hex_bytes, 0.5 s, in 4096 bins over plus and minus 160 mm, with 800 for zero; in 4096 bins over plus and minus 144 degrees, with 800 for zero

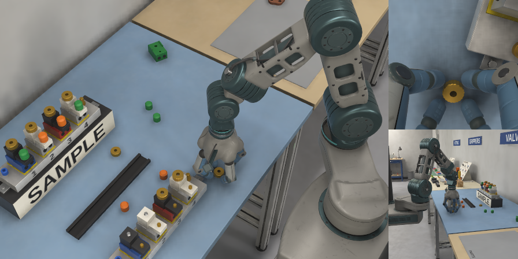R 60 1132 806, 0 100 0, -43 0 90, 35, tips 0 -27 158, 27 0 157, 0 27 157, -27 0 157. Base. Camera 1149, 0 77 64, 100 0 0

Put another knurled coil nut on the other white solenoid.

805800807800800800F638008CC7BD6FC8007A68006F47A59078007A7800800800
